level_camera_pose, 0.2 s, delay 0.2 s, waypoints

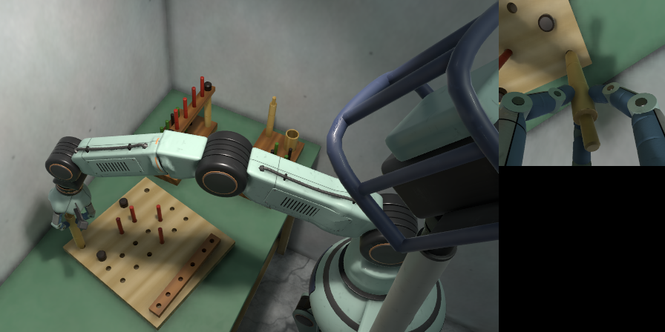R -380 1040 620, -20 98 0, -98 -20 -1, 17, tips 0 -17 145, 14 8 146, -14 8 146. Camera 1207, 6 78 62, 100 -7 0
R405760405480598500402480499017t500500500i500500500m500500500

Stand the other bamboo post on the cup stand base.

R418748405480598500402480499002t500519490i476487484m525486483
